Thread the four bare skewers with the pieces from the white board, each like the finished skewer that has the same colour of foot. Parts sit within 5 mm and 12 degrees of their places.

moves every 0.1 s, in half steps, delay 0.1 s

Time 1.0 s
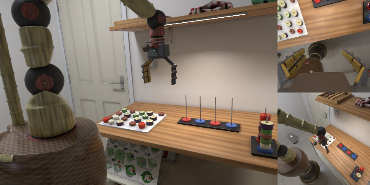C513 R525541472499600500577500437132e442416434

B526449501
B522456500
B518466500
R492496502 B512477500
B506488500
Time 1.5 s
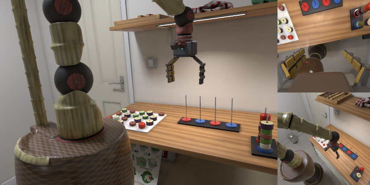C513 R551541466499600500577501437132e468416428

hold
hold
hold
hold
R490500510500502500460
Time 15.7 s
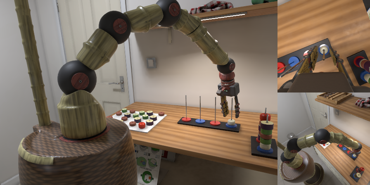C513 R619593507519597517565500424048e529464456

R496388500
R496386500
R482392508
R464402519500502502500
R437430536498504502500
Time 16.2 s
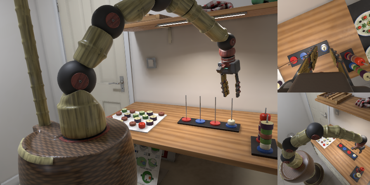C513 R619565508519597517565500424048e520450453

R413460546498504504500
R401486553496504504500
R401498555496504504500
R403506554498504506500
R403510552498504506500
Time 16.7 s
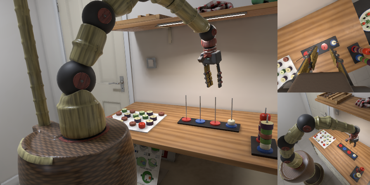C513 R598555520518597514562500421048e507440457

R403512552498506506500
R403516552496506506500
R403520552496506506500
R405526552498506506500
R407530550498506506500
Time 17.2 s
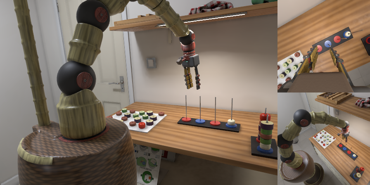C513 R573560535514599510558500418048e497438464

R409532548498506506500
R409534548498504506500
R409536548498504506500
R409536548496506506500
R409534550498506506500
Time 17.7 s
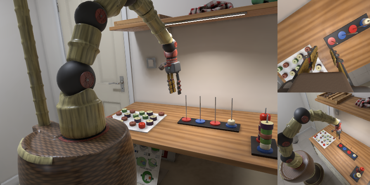C513 R549569549510599507553500415048e490441474

R409534550498506508500
R409536546498506508500
R411534546498506506500
R411534548498506506500
R411534550
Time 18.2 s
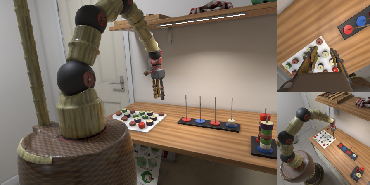C513 R525580563505600503548500412048e483447485

R411536546498504506500
R413540546498504506500
R417544544498506504500
R429550538500504504500
R447552527500502504500
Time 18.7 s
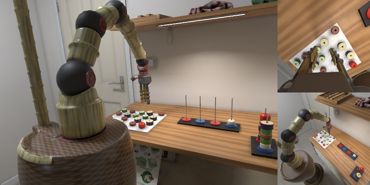C513 R502591577502600500544499410048e474456497

R470546513
R490534502502502502500
R500516498
hold
hold
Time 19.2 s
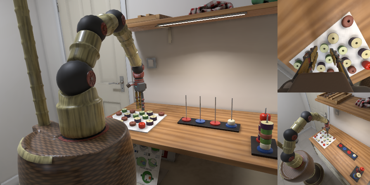C513 R495602581500600499543500409048e472464503

hold
hold
hold
R502496496
R504496494
hold
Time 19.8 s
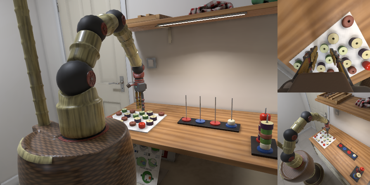C513 R495602581500600500543500410048e472464503

hold
hold
R502514498
R502530496500500500492
R502538496
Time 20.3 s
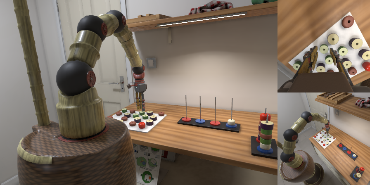C513 R495604581500600500543500410048e473465503

R502530498
R500516496
R500502496
hold
hold
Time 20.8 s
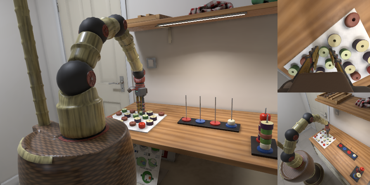C513 R495610581500600500543500410040e473469505

hold
hold
R500496498500500500497
R500496498500500500497
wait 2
R500496496
hold
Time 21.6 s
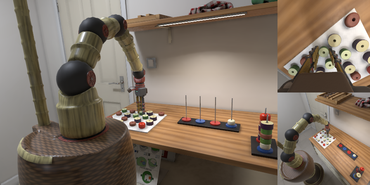C513 R495610581500600500543500410038e473469506

hold
hold
R500478498
R502458496
R508428494
R518410486
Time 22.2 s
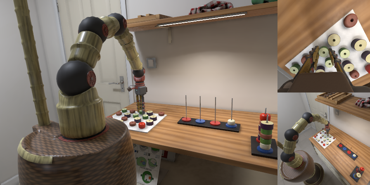C513 R495607581500600500543500410038e473467504

R537402477500498500500
R555412467
R569424458500496500500
R579434454500496500500
R583442452498494500500
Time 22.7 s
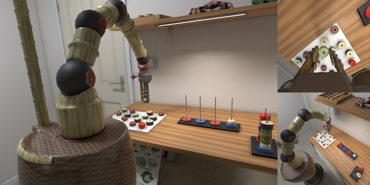C513 R506585574500600501544501410038e476453494

R585448450498494500500
R587452450
R589456448500494500500
R591458446500494498500
R591464446498494498500
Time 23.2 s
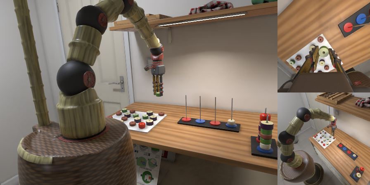C513 R529572562499600501549501413038e485446483

R591470444498494498500
R593478446500494500500
R595482446500494500500
R597486444500494498500
R595492444498492498500
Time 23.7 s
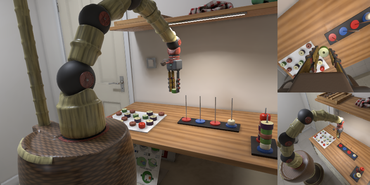C513 R553565548499600501553501415038e495444475

R595496444498492498500
R595496444500494498500
R595498444500494500500
R595496444500494500500
R595496444500494498500
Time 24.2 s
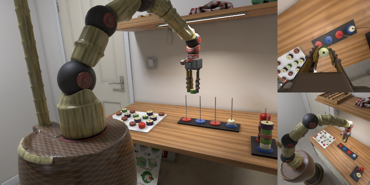C513 R578565533499600500559501419038e508448469

R595496444500496498500
R593498446500496498500
R593496446500494498500
R591498446500494498500
R583496450500496498500
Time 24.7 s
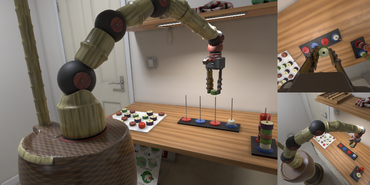C513 R603565518499600500563501422038e521456464

R569496458
R551496471498498498500
R531496479
R514496490
hold
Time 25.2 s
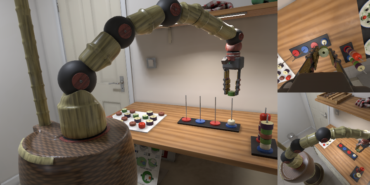C513 R621565508499600500565501424038e531465460

hold
hold
hold
hold
R494496500
R492496500
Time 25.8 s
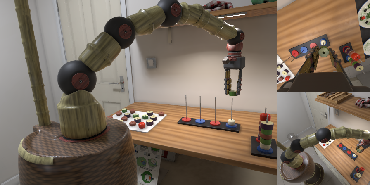C513 R621565508499600500565500424038e531466460

R492496500
hold
hold
R496506500
R496518500
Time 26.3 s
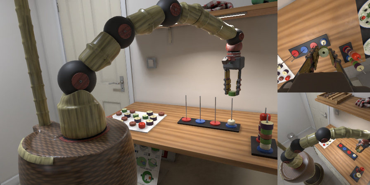C513 R621565508499600500565500424038e531465460

R494528500
R496532500
R496546498
R496566500
R496580500
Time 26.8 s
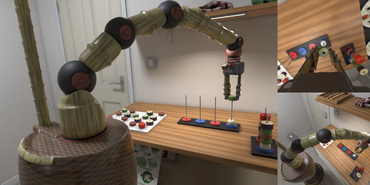C513 R620574508499600500565500424037e533469461

R496586500
R496580500
R496568500
R496548500502500498500
R496532500
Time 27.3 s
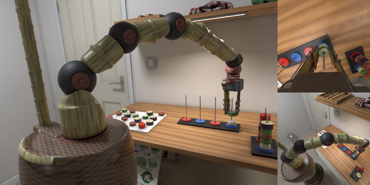C513 R620595508499600499565500424037e536480463

R496514500
R496504500500500500513
hold
hold
hold
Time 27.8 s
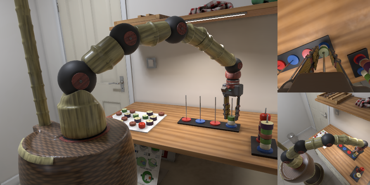C513 R620601508500600500565500424038e537483463

hold
R498496498
hold
hold
hold
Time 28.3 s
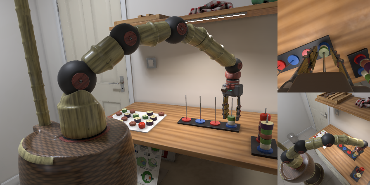C513 R620601508499600500565500424050e537483463

hold
hold
R496494498
Re506504508
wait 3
R496476500
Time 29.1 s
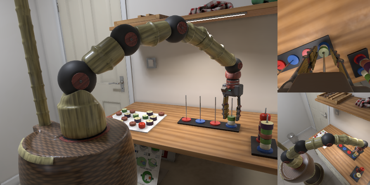C513 R620601508499600500565500424050e538482463

R496454500
R498422500
R496404498
R498388498
R494388500500500500500
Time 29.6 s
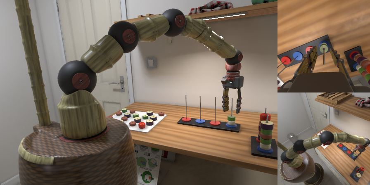C513 R620587508500600500565500424050e535474462

R480392511
R461404523
R433434540
R413464554
R403486560
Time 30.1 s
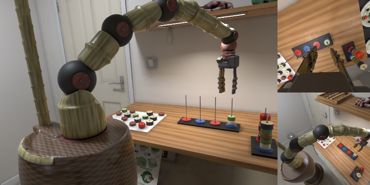C513 R613562513500600500565500424050e526459462

R404494562
R405496560
R405496558
R405494560
R402498561
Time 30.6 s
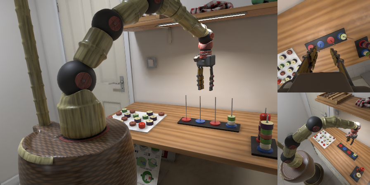C513 R589561530500600500565499424050e513450468

R403498560
R405496560
R405498558
R405500558
R407508558
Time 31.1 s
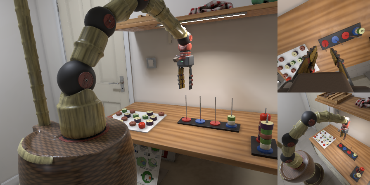C513 R564561546500600499565499424050e500446475

R409516558
R413530556
R417544552
R429564544
R441578536
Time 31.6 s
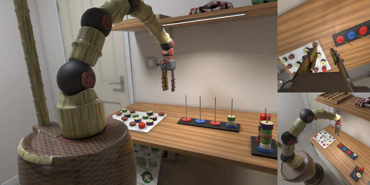C513 R541568562500600499565499424050e491448484

R453590527
R463594521
R476590513
R488580504
R496560500
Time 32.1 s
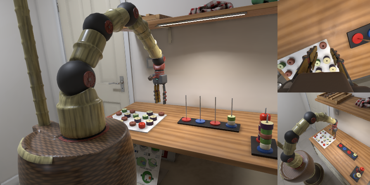C513 R529592570500600499565499424050e489460495

R500540496
R500516496
R500504496502500500500
hold
hold
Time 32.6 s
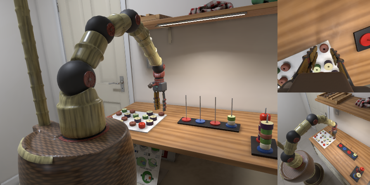C513 R528602571500600500565500424050e490466498

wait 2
R502496496
R504496496
R504496496
R502496496
hold
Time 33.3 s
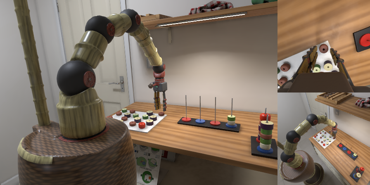C513 R529602571500600500565500424050e490466497

hold
R500512498
R500530498500500500492
R498538496
R500530498
R500516498
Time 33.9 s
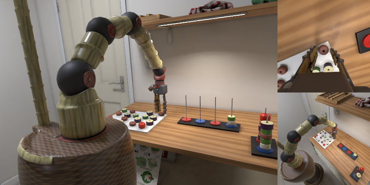C513 R529608570500600499565500424050e491469499

hold
hold
hold
hold
hold
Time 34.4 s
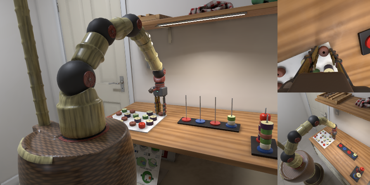C513 R529610571500600500565500424042e491471500

R500496496502500500497
R500496496
R500496496500500500500
hold
hold
hold
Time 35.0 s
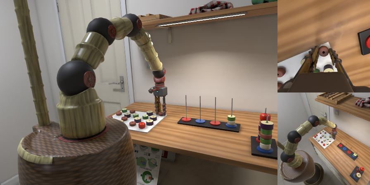C513 R529610570500600500565500424040e491471500

hold
hold
R500478498
R502454496
R510422492
R520402483
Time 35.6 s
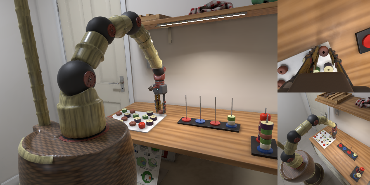C513 R529604570500600500565500424040e491468498

R529390477
R537392473
R545398467
R555406463
R567418454
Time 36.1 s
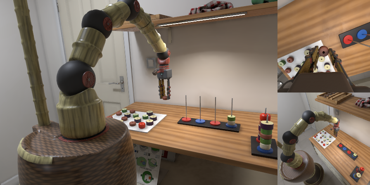C513 R538578564500600500565500424040e491453488

R579436444
R588454438
R592468436
R594482436
R594492436
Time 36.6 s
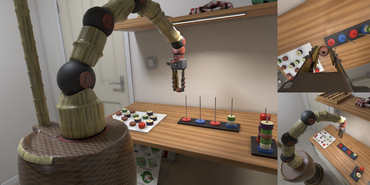C513 R560565549500600501565501424040e498447477

R594496434
R594496434
R594496434
R594496434
R594496434
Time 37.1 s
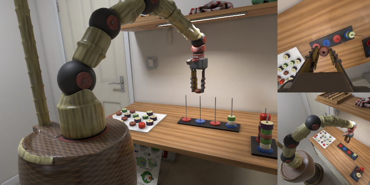C513 R585565532499600500565501424040e510451470

R592498436
R592498436
R592496438
R583496442
R573496450
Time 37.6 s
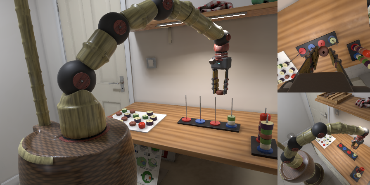C513 R610565515499600500565501424040e524458463

R553496463
R533496473
R514494488
hold
hold
